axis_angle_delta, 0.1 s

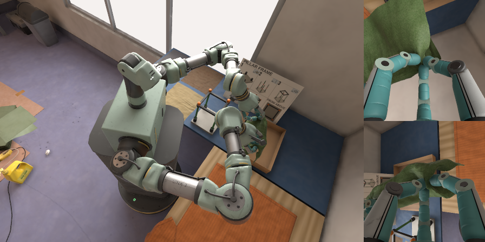R 530 -13 1167, 71 5 -71, -65 -36 -67, 5, tips 0 -3 144, 14 8 144, -10 6 144. L 550 134 1169, 70 -9 -71, 14 99 1, 6, tips 0 6 145, 14 -8 144, -9 -7 144. Base. Camera 220 -408 1875, -2 53 -85, 99 16 7

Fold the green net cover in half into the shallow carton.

right position: -0.1 0.0 0.0; rotation: -0.92 0.07 -0.40 0.1; gripper: 0.0; thumb: 0.0 0.2 -0.1; index: -0.2 -0.1 -0.1; middle: 0.2 -0.1 -0.1
left position: -0.1 0.0 0.0; rotation: -0.94 0.02 -0.33 0.1; gripper: 0.0; thumb: 0.0 -0.4 -0.2; index: -0.1 0.0 0.0; middle: 0.3 0.3 -0.2
base: 1.1 -0.9 -2.8
